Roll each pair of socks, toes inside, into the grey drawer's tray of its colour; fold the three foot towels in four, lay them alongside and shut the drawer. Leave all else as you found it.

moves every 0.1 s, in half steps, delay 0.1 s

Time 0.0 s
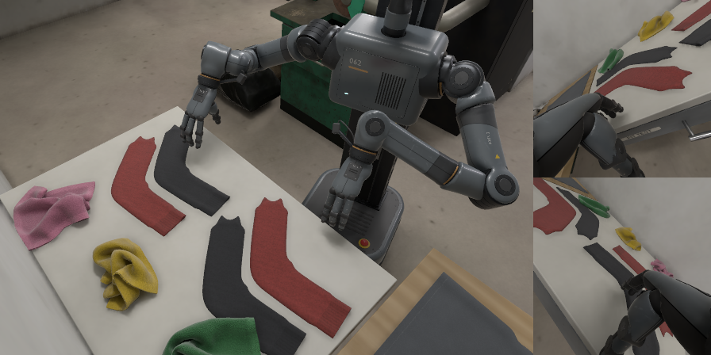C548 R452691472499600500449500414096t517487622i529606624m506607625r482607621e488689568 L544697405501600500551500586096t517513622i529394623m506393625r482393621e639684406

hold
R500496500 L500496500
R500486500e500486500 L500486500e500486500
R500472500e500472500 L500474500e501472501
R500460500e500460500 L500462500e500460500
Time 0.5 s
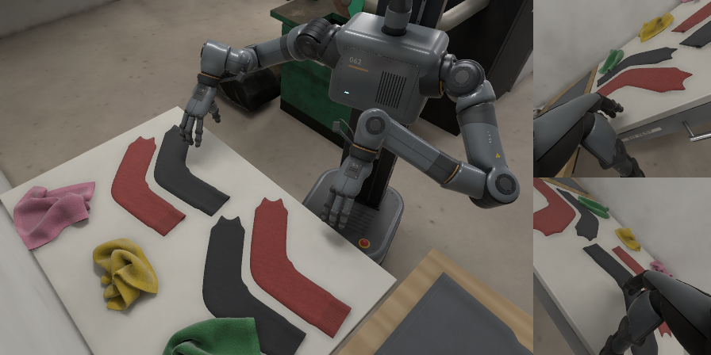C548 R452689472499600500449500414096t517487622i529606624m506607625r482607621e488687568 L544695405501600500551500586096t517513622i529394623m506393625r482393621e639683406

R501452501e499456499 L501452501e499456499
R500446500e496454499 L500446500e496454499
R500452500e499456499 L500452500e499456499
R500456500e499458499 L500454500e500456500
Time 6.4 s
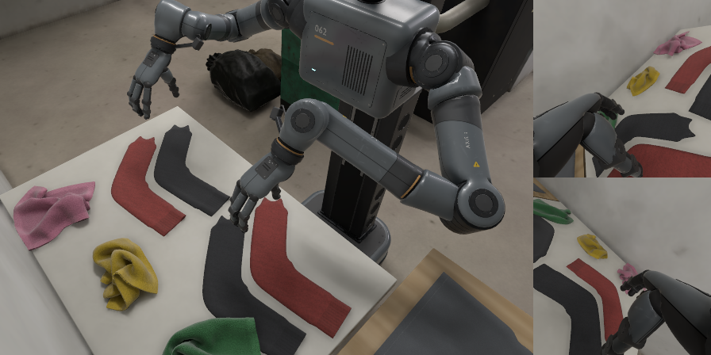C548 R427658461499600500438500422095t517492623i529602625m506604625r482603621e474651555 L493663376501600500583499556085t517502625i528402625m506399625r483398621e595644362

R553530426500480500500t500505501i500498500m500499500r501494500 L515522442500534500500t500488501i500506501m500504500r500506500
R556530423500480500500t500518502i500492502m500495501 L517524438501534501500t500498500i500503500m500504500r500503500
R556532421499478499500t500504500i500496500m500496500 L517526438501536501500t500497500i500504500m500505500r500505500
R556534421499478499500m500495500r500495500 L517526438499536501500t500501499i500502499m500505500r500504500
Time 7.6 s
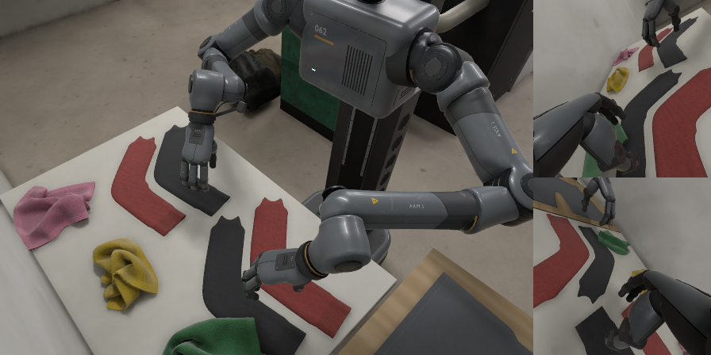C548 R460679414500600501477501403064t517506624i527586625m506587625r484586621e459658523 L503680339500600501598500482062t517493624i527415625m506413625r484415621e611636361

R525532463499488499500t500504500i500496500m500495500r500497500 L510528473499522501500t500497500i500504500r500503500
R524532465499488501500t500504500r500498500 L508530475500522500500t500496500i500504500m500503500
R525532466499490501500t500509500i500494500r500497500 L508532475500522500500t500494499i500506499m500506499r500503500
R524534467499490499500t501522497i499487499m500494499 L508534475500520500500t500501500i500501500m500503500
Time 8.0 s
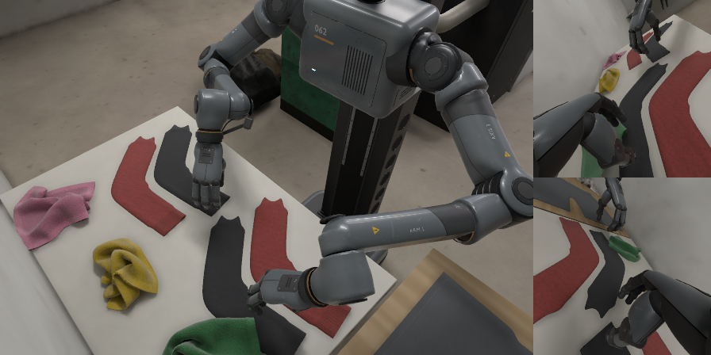C548 R466686405500600501486500401054t517511624i527581625m506582625r484582621e460661516 L505686333500600500594500465049t517485624i527420625m506418625r484418621e607638361

R521534470499490499500t500502500i500498500m500497500r500497500 L508534477499520499500t500501500r500502500
R520534472500492500500t500504500i500498500m500496500 L508534480499518499500i500498500m500501500r500502500
R517532474500492500500t499492501i500504501m500500501r500498500 L507532482500516500500t500501500i500501500m500502500r500502500
R514528477500492500500i500502500 L506528483500516500500i500501500
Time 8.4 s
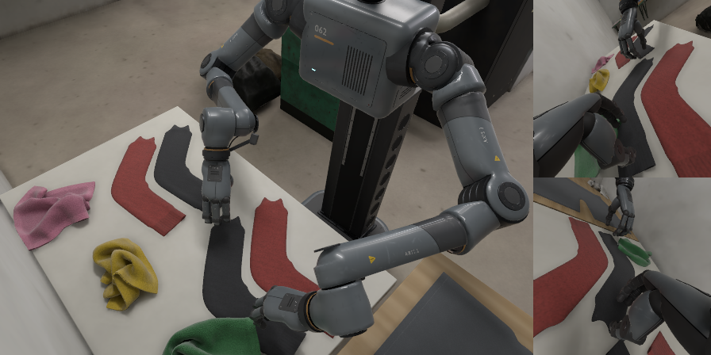C548 R471694398500600501493501400040t517520623i526575624m506578624r485579621e461664510 L507693328500600500588500452046t517484624i526422625m506421624r485421621e601640361

R513524482500494500500i500501500m500499500r500499500 L506526486500514500500t500499500i500501500
R511520486m500499500r500499500 L504522490500510500500t500496500i500502500r500501500
R507516490497498500500 L501516493499506499500t500499500i500501500
L500508497499504499500
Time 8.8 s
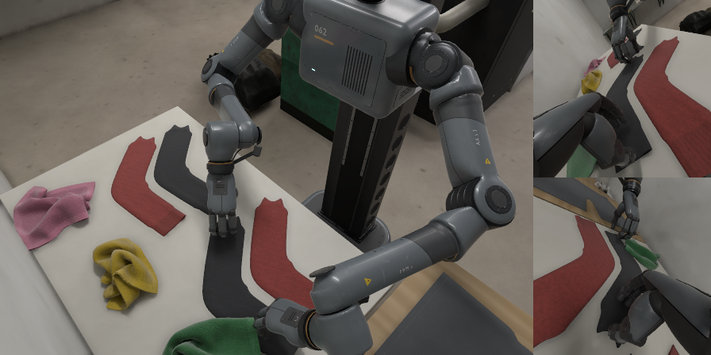C548 R474699394500600501498501400043t517517624i526577625m506577625r485578621e463665506 L508699325500600501582501443044t517483624i526423625m506423624r485422621e596642361

R501502499500498500500 Li500499500
R501500501
hold
hold
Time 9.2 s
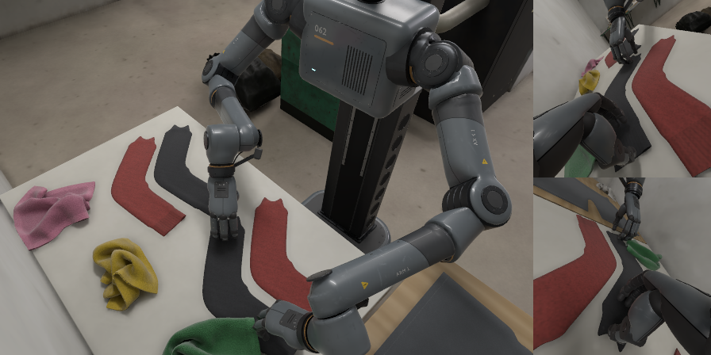C548 R474700393500600500499500400043t517517624i526577625m506577625r485577621e463666506 L508700324500600500581500441043t517483624i526423625m506423624r485423621e595642361

hold
R500502500 L500504500
R500506500 L501510499
R500512500 L501514501
R500514500 L500514500
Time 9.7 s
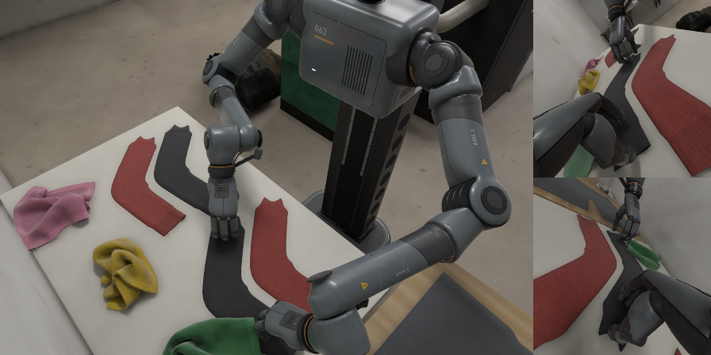C548 R474701393500600500499500400043t517517624i526577625m506577625r485577621e463666506 L508701324500600500581500442044t517483624i526423625m506423624r485423621e595642361

R500512500 L500514500
R501510501 L499510501
R500510503i500501500m500501500 L500506500
hold
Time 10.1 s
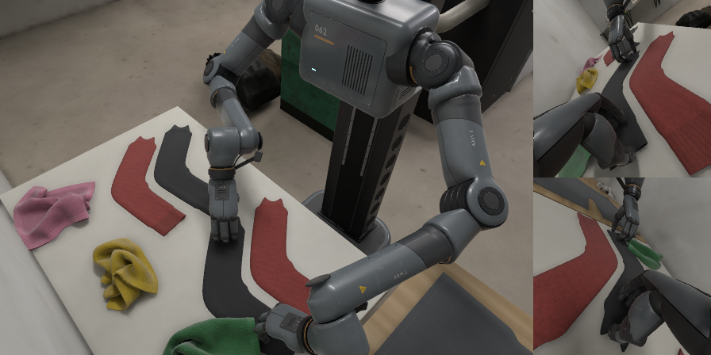C548 R474702393500600499499499400043t517517624i526576625m506576624r485577621e464666506 L508704324500600500581500441044t517483624i526423625m506423624r485423621e594643361

hold
Rm500502501
L500502500
hold
Ri500501501
R500508500 L499504499
R500506500i500502501 L499506499i500501500
R499504501i500502500 L500508500
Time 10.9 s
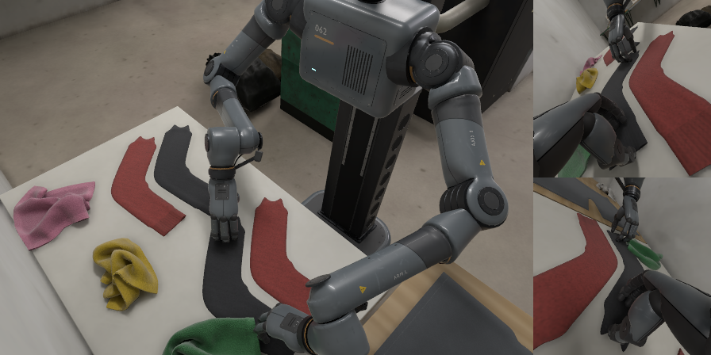C548 R474702393500600499499499400043t517517624i526576625m506577624r485577621e464666506 L508704324500600500581500442044t517483624i526423625m506423624r485423621e594644361

hold
Lt500501500
R500504500 Lm500500501
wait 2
Rt500503500i500498500m500499500r500495500 Lt500495500i500502500m500501500r500505500
R500502500t501511498i500494499m500497499r501494500 L501506499t501483497i499508499m500504499r501506500
Rt500504500i500495500m500495500r500496500 Lt502470492i499516497m500509498
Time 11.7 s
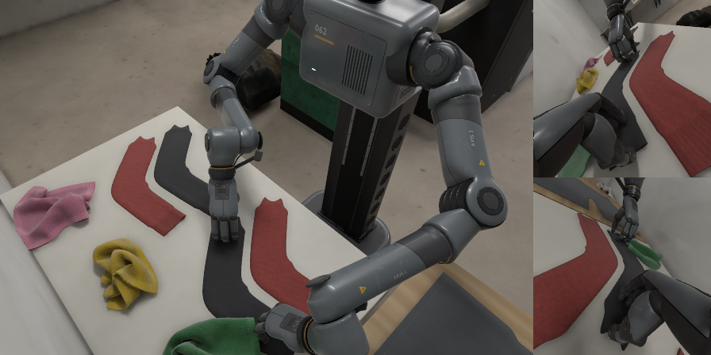C548 R474702393500600500499500400044t517517624i526577625m506577625r485577621e463666506 L508704324500600500581500442043t517483624i526424625m506424625r485424621e594644362

Rt501513498i499492499m500495499r500496500 Lt504462486i498523494m500513497r500505500
Rt502525493i499485497m500491498r500497500 L501504499t503475491i499517496m500511498r500505500
Rt504536486i498479494m500488497r500496500 Lt501493499i499507499r501507500
Rt503527489m500489498r500495500 Lt500503503i500504500m500502501r501507500
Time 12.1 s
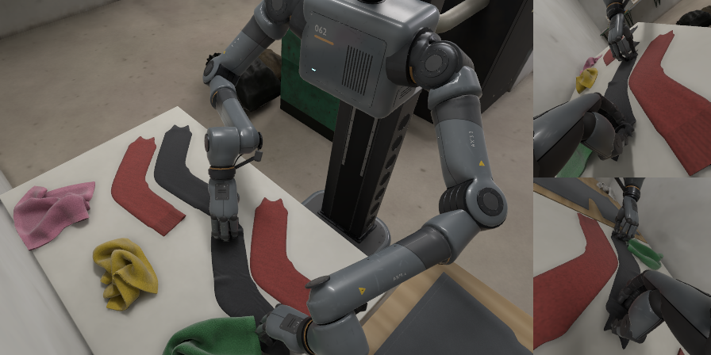C548 R474702393500600500499500400022t518531622i525568624m506572624r485571621e463666506 L508705324500600500581500442000t519453616i525439622m506435622r485431621e594644362

Rt501510496i499491498r501494500 Lt500506503i500503500m500501501r501506500
Rt500500502i499493499r501493500 Lt499509504i500501500m500499501r500502500
Rt500494504i500496500m500499501r501494500 L500502500t499514504i500496501m500497501r500498500
Rt500492504i500498500r500495500 Lt499516504i501493502m500495502r500495500
